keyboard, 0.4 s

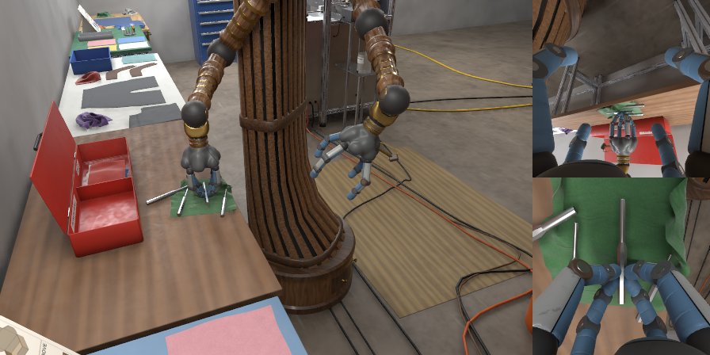R -231 719 1134, 0 100 0, 86 0 -52, 10, tips 0 -14 177, 15 4 177, 3 15 177, -13 -4 177. L 192 616 1057, -51 86 10, 45 37 -81, 160, tips 0 89 179, 90 0 179, 0 -90 179, -90 0 179. Base. Camera 1599, -2 51 86, 100 3 0

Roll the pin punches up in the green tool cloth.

R> a5 f5 w7 e3 x10 L> x1
